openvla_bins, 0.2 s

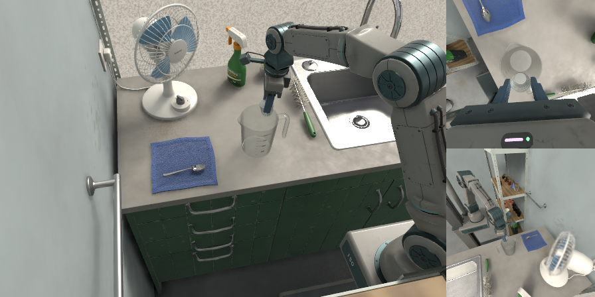R 132 -136 1071, -8 62 78, 7 -77 63, 43. Camera 948, 0 -64 -77

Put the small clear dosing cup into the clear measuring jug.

127 134 137 128 128 128 95
